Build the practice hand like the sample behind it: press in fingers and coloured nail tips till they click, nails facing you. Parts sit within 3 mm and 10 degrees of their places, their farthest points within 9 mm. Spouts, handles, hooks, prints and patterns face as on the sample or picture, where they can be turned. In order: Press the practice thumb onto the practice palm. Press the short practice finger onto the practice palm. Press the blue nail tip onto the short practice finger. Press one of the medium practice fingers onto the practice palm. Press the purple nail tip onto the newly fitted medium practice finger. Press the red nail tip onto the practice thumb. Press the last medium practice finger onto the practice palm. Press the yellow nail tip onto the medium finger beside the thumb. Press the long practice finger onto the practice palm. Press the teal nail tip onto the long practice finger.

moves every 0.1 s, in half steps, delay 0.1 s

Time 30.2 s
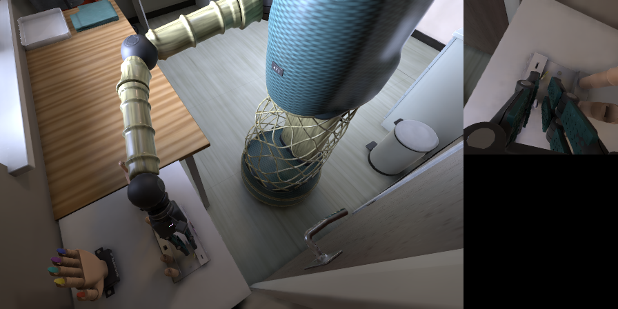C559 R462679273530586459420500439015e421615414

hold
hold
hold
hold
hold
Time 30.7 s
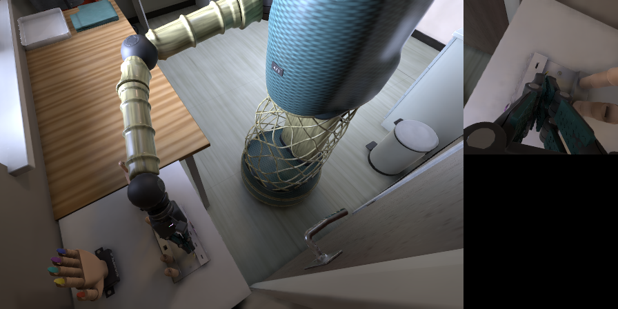C559 R462679273530586459420500439001e421616414

hold
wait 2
R500484500
R500468502e497490503
R488452514e490480516
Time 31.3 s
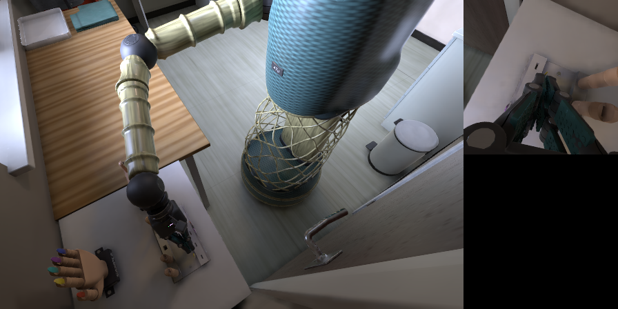C559 R462677273530586459420499440001e421615414

R476446529500502500500e481470532
R460438545e475470549
R453438554500502500500e473466557
R448438557500504498500e474464562
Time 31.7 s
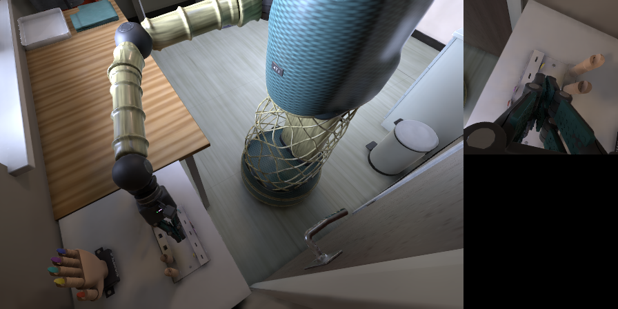C559 R456664281529586459419499441001e417609421

R450440559502504499500e477474566
R448438559502504500500e479472567
R447446561500504500500e479474565
R445448560500504498500e484476564
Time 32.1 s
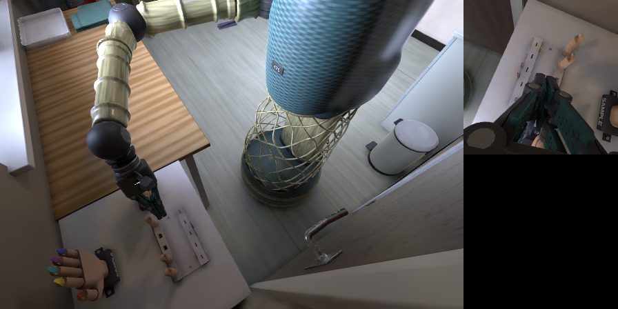C559 R444651294528586458417499444001e412602435

R443446562e486478564
R445450562500504500500
R443454564e490480565
R442456566502504500500e492488564
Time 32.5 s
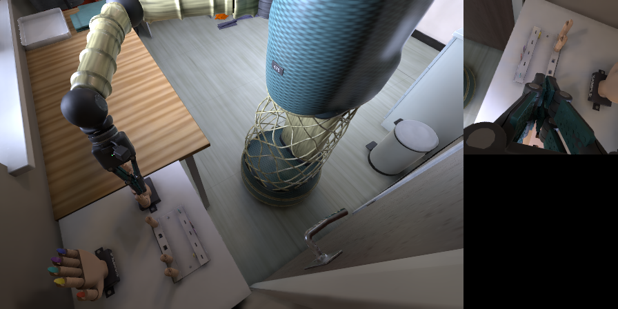C559 R432640308527586457416499446001e408597451

R442460566502504499500
R445470562500504500500
R453480554500504500500e498496557
R471502532
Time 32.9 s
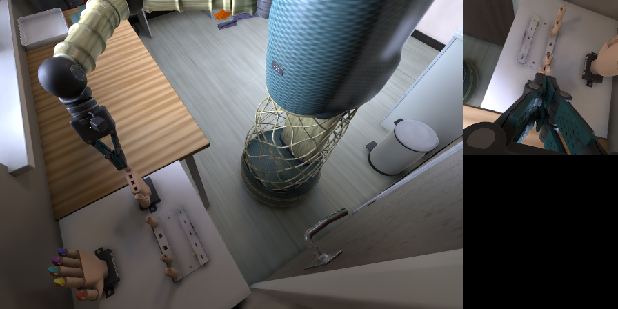C559 R419632322526586456414499449001e407593465

R487522511
R498518500
hold
hold
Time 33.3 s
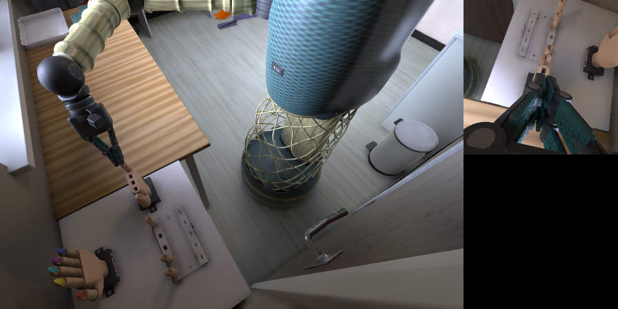C559 R416635324526586456414500449001e406595470

hold
hold
hold
R502500499
hold
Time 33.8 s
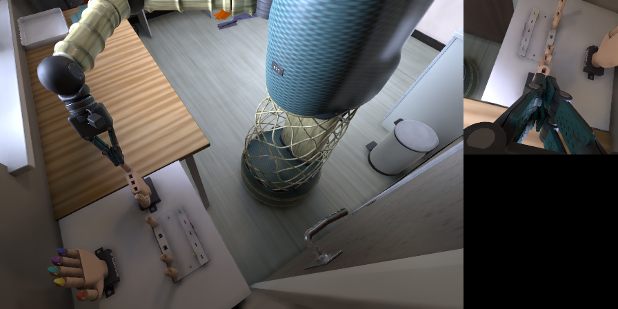C559 R416635325526586456414500449001e406595470

hold
hold
R498504500
R495508497
R495512497
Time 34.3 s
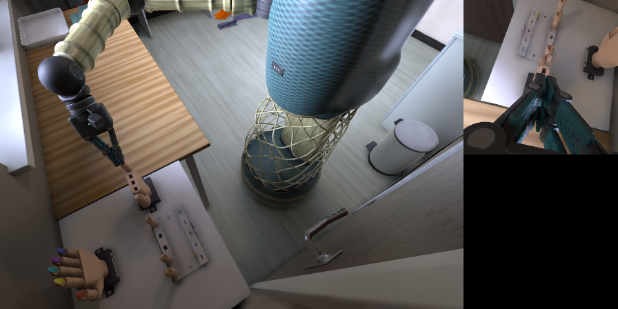C559 R416635324525586456414500449001e406595470

R498512500
R502516499
R502518499
R500522498
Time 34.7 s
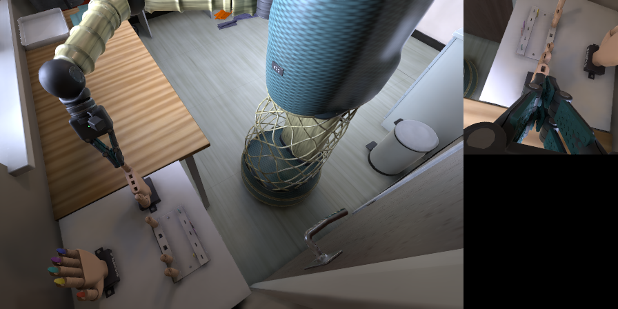C559 R416637324525586456414500449001e406596469

R500520498
R501520496
R501522496500500500500
Re500520502
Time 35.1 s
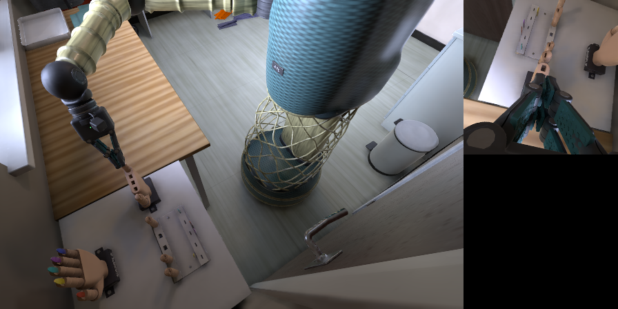C559 R416638324525586456414499449001e406596469

hold
hold
R500512498
R500504498
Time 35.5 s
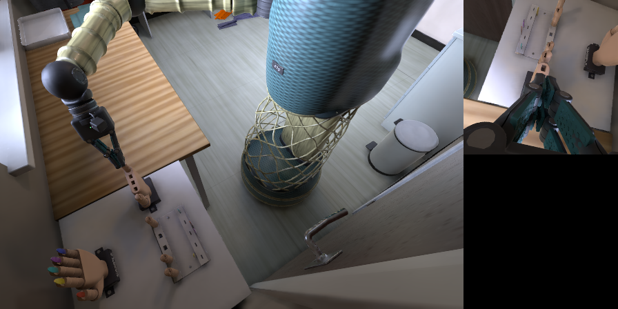C559 R416638324525586456414499449001e406597469

R500502498
R500500498
hold
hold
R500500498500500500510
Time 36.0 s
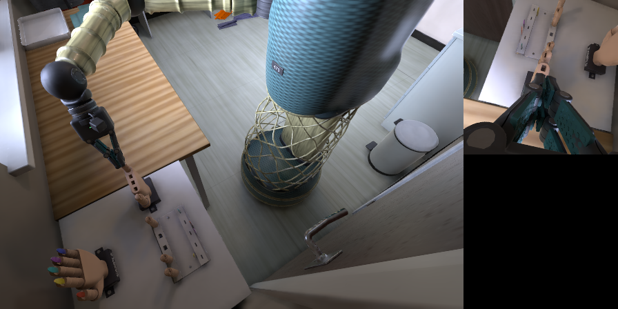C559 R415638324525586456414500449001e406597469

R500500498500500500507
hold
hold
hold
hold
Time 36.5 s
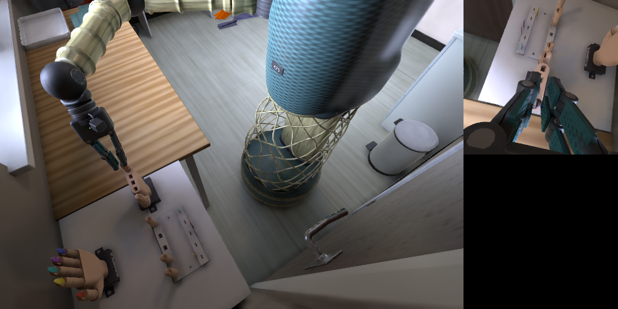C559 R415638324525586456414500449013e406597469

R502484500
R503470497500500500503
R512480476e501494480
R525504451500500500506e502508453
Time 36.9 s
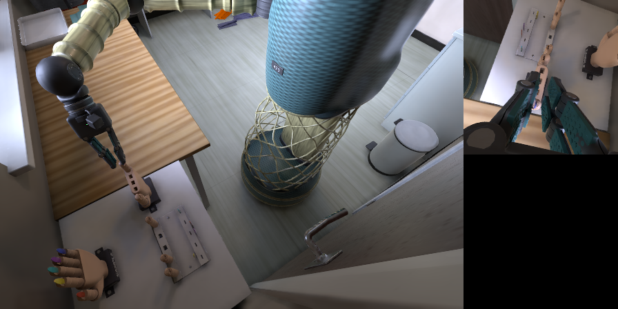C559 R416634323525586456414499449016e406595469

R534528430e504514437
R539538421500500500504e507512425
R541544420e509516422
R539544419500500502504e512518420
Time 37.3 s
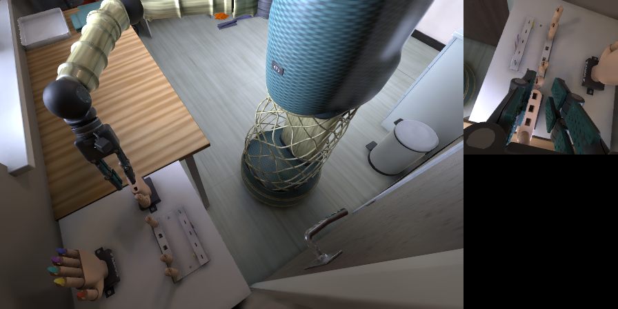C559 R424640308526586457414500449025e407597456

R539544419e515518423
R538546423e517516426
R530554439e516524444
R519554459e512530462
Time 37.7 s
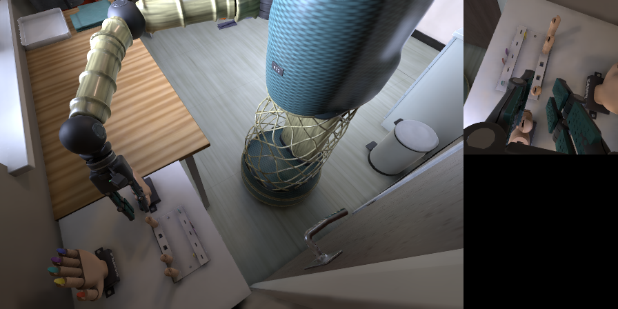C559 R432651291526587457414500449029e411601438

R509546480e506524483
R505540495e502522499
R500516500
hold
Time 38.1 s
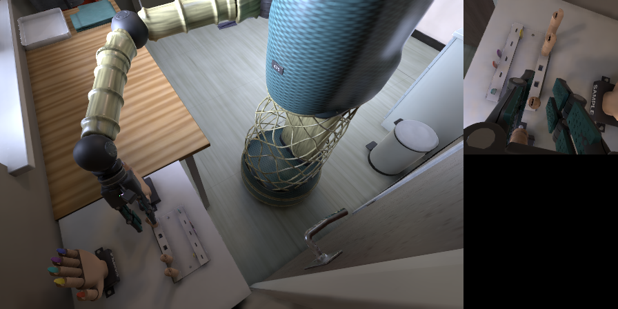C559 R434660287525586456414500449029e413606433

hold
hold
hold
hold
R500510498500502500500
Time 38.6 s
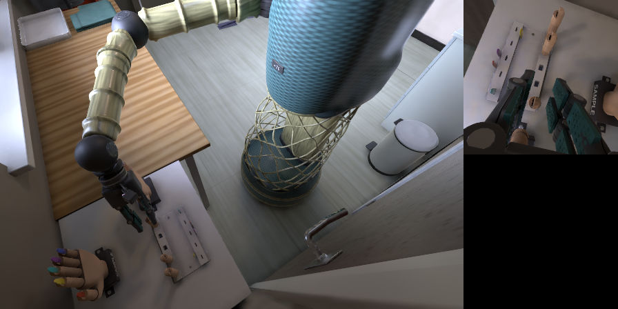C559 R434660287525586456414499449029e413606433

R500522500
R502528500
R502526500
R500522500
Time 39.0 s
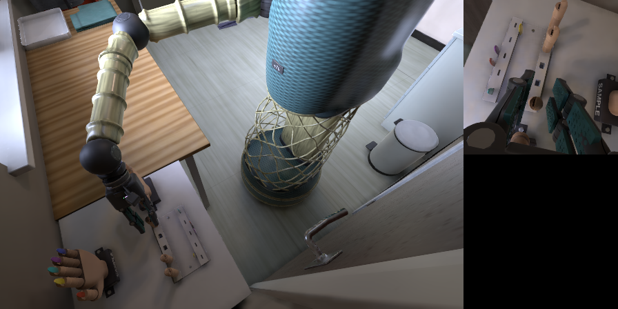C559 R434665287525586456413500450029e413608433

R500518500e501518502
R500512500e501516502
Re500504498
hold
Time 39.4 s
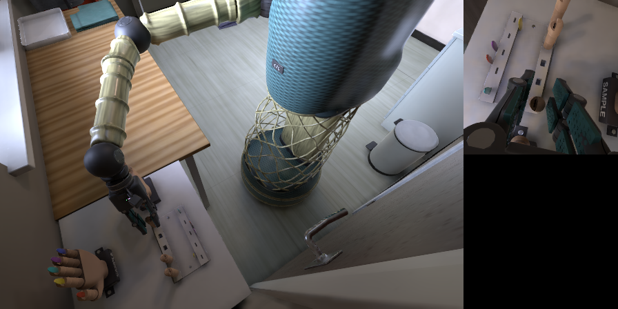C559 R434668288525586456413500450029e413611433

R502500499
R502500500500500500471
hold
hold
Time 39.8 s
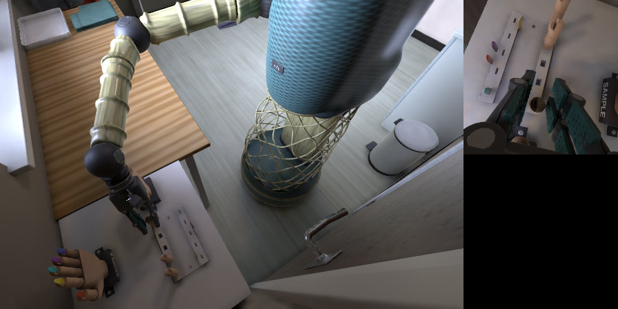C559 R434668288525586456413500450021e413610433

hold
hold
hold
R500482498
R500462498
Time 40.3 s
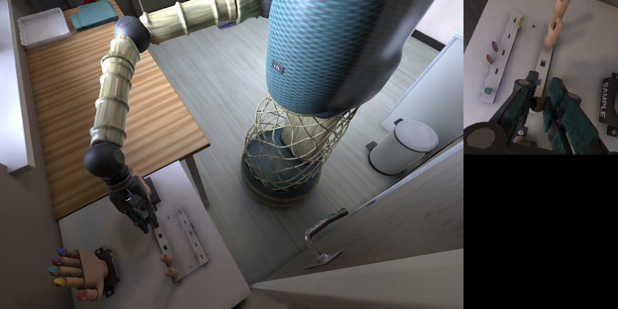C559 R434668288525586456413500450019e413610433

R500440500e497468503
R500422500e497462503
R500410502e498456501
R499406504e497454503
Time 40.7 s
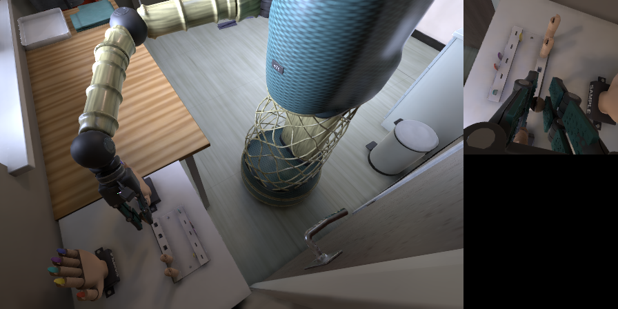C559 R434654288525586456413499450019e412604433

R495404511
R488408524e495456521
R478424548500498500500e489468543
R466444570e484482562
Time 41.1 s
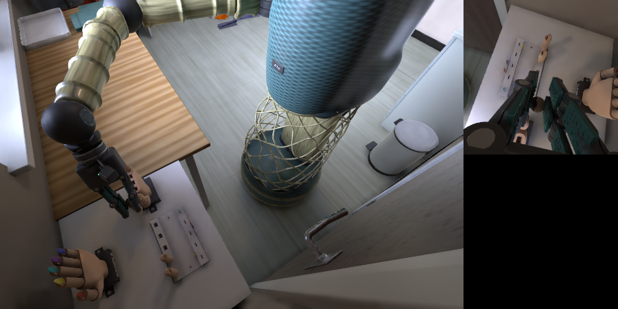C559 R432633292525586456413499450019e412593436

R458470584500496498500e483496576
R455492590e485504585
R456510586e488512581
R462518577502496500500e491514574
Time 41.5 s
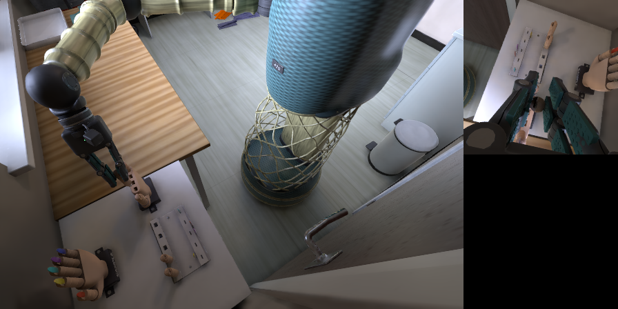C559 R422628310526586456414499448019e408591452

R478526548e495514542
R491532518e498520516
R500522502e500510502
hold
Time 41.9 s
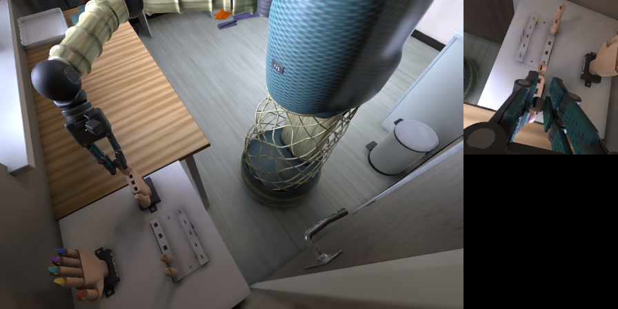C559 R418634318526587457415500447019e407595463

hold
R500498500
hold
R500508500
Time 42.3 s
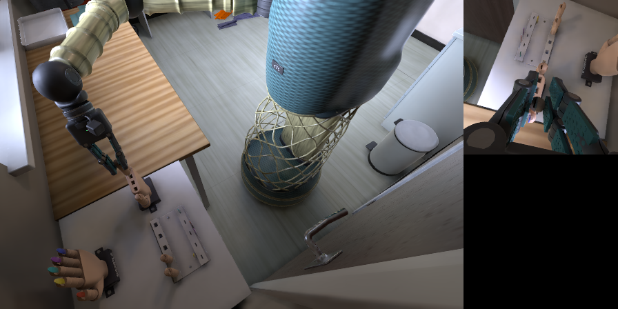C559 R418634319526587457415500447019e407595463

R500514500499498498500
R500520500
R500522498
R502520499
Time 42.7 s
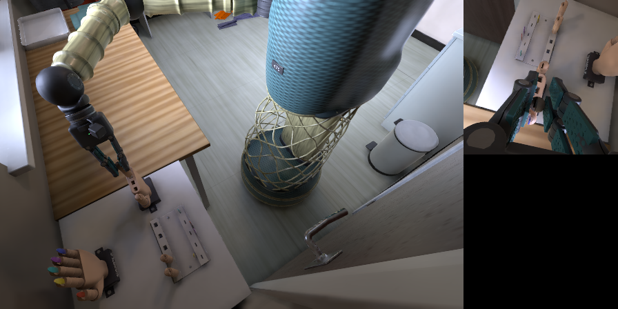C559 R418637319528586457416500446019e407597463

R502520499
R500520500
R500524500
R500532498
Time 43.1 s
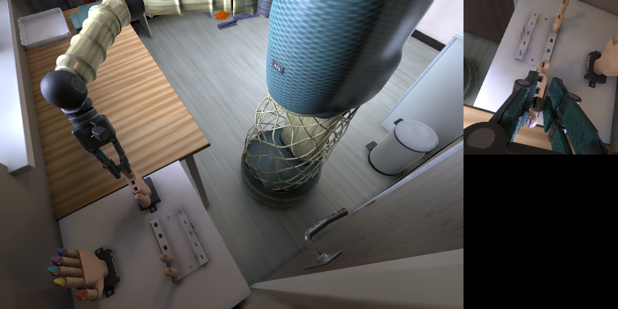C559 R418639319527586457416500446019e407597463

R500538498
Re500524498
R501538496
hold
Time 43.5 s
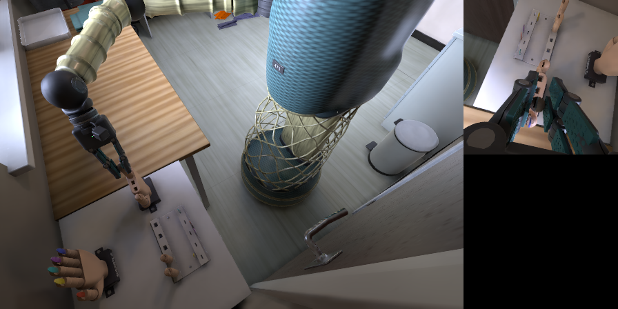C559 R418640319527586457416500446019e407598463

hold
R500520498
R500506500
R500500500
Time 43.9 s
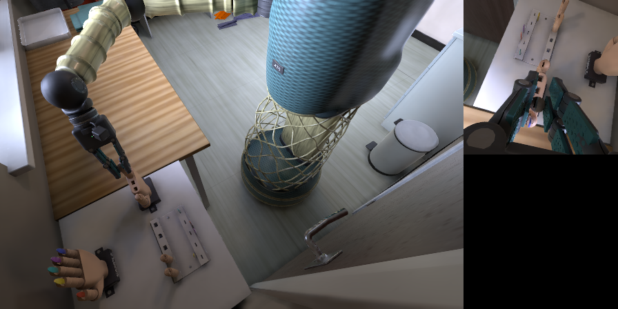C559 R418640319527586457416500446019e407598463

R500496500
hold
hold
R500496500502500500510
hold
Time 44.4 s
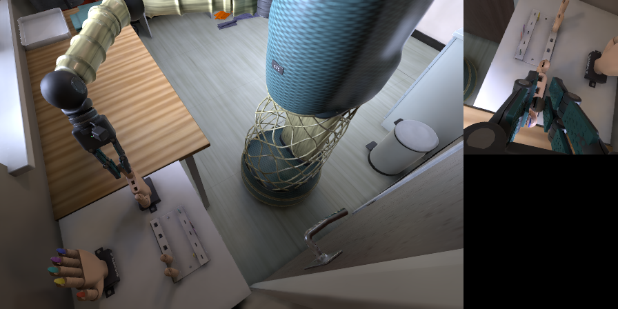C559 R418640319527586457416500446019e407598463

hold
hold
hold
hold
R502484499e500502500
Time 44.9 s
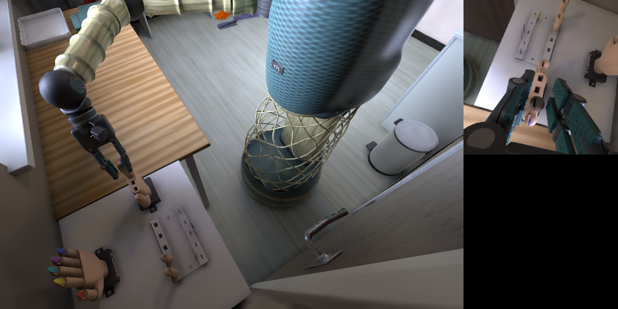C559 R418639319527586458416500446029e407597463

R505468497
R520466485
R538476471500502500496
R557504455e504496460
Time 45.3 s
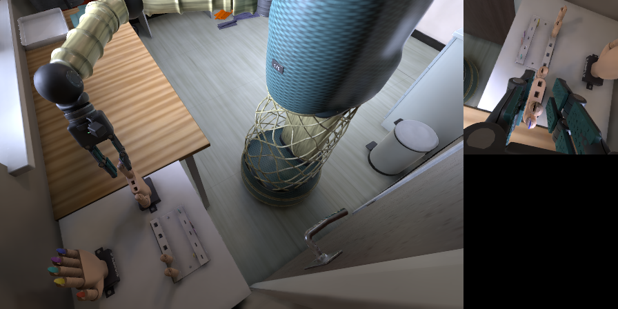C559 R421633317527586457416500446029e407595462

R570532445500502502497e506512446
R574550444502504500500e507512446
R572550446500504500497
R571554448500504502500e510518443
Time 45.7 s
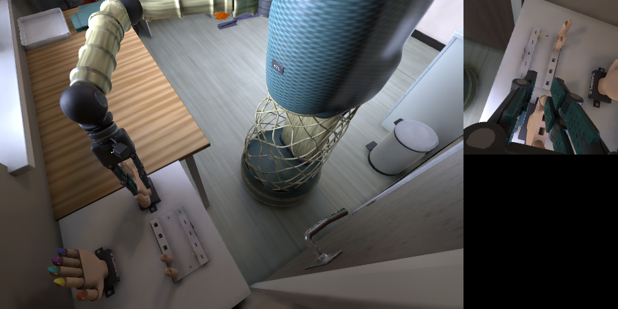C559 R436641305526587458414500448021e408595451

R569554449501504502500e511522439
R569562449e516526438
R564564450500502500496
R564566452500504500500e519528443
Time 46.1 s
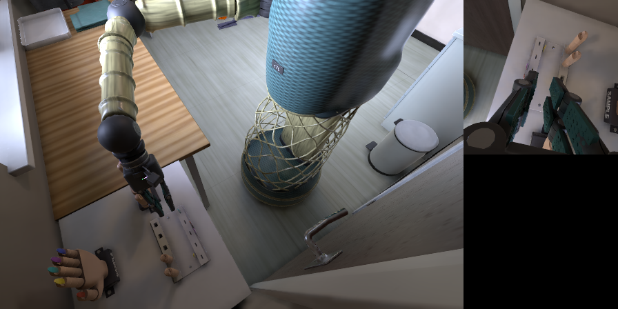C559 R451653294524587458413500450017e411600437

R561566454e519530441
R558566457500502502500e520526445
R551560463501504502500e521528452
R531544477
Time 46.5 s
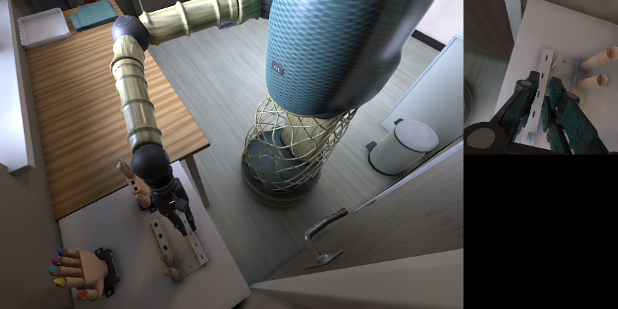C559 R464668284523588458412500452016e416606424

R515536491500500500497
R504520499498500500497
R498506500
hold
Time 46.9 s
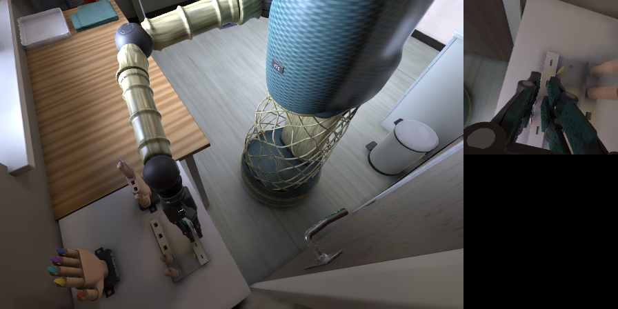C559 R467674282522588457412500453013e418609420

hold
hold
hold
hold
R502508500502500500500
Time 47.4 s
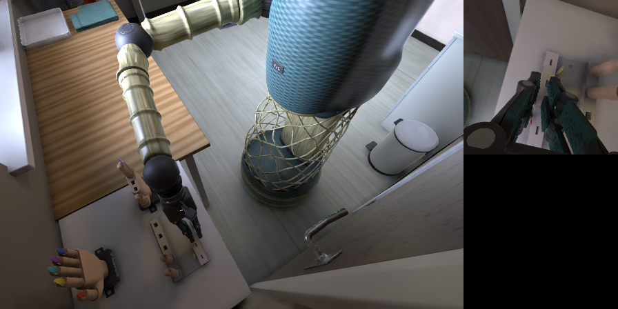C559 R467674282522588457412500453013e418609420

R502518500
R502520500
R502516500e502516499
R500510500
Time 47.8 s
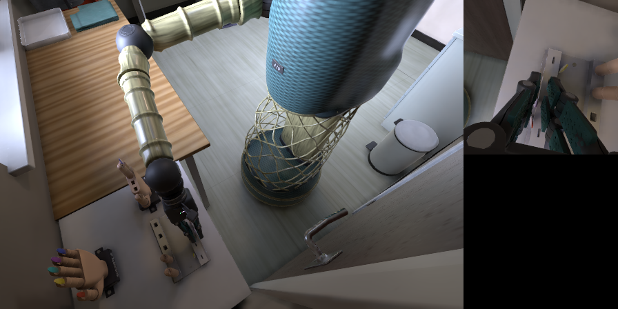C559 R467678282522588458412500453013e418610419

R500506500
hold
R500500500500500500487
hold
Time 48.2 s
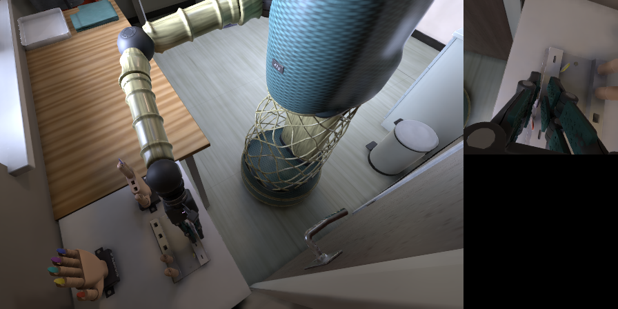C559 R468679282522588458412500453013e418612420

hold
hold
hold
hold
R500482500
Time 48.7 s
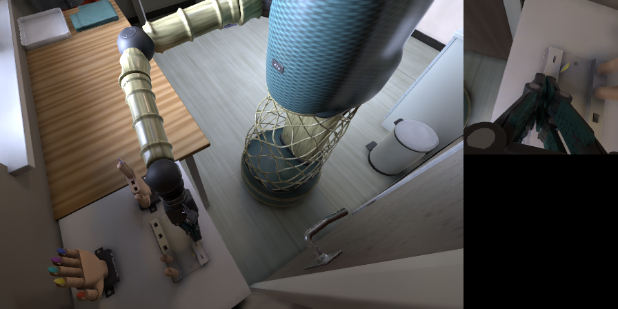C559 R467679282522588458412500453001e418612420

R497464503
R482448516e489474518
R465440530e482474537
R448434541500498500500e479472548
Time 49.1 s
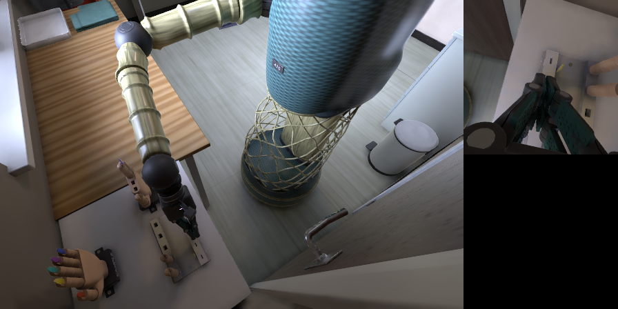C559 R466672283522588458412500453001e417608422

R439434546e477468558
R438434550500498500500e480468561
R438434550500496500500
R436430550e483470560
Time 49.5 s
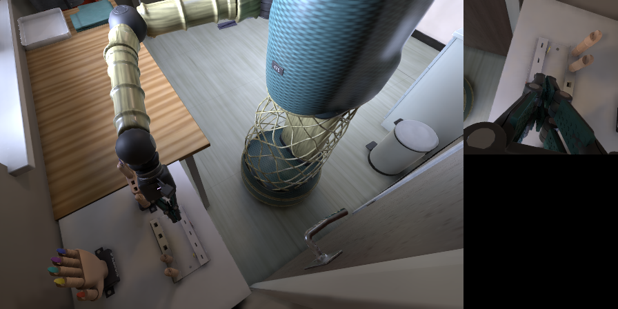C559 R453658293522588458412499452001e412601434

R438438550502498499500
R436434550e490474555
R436434550502498500500e491476551
R438432550e493474554
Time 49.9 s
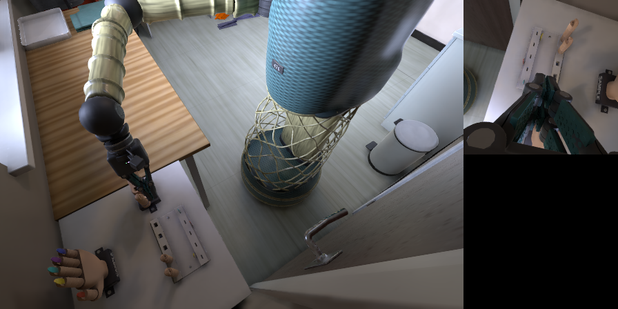C559 R439643304523588459413500451001e409595447

R436432548500498500500e494474548
R441444547e495484542
R444452543500498500500
R464486528
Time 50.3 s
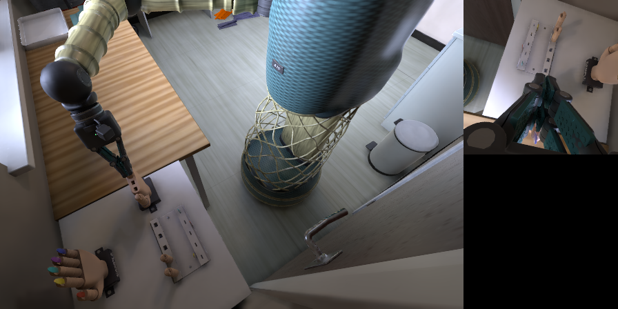C559 R425629315524588459414500450001e407590459

R485514511
R496520501
hold
R502500500
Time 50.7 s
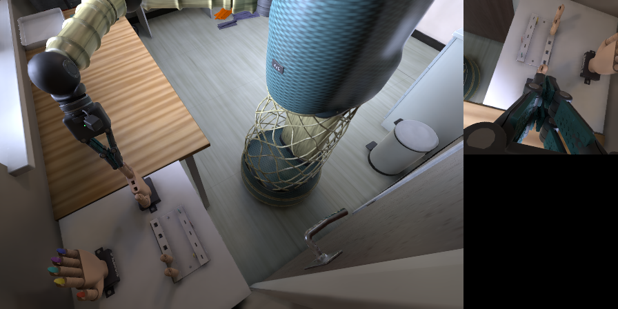C559 R419629319524588459414500449001e407590462

hold
hold
R499504498
R497508497
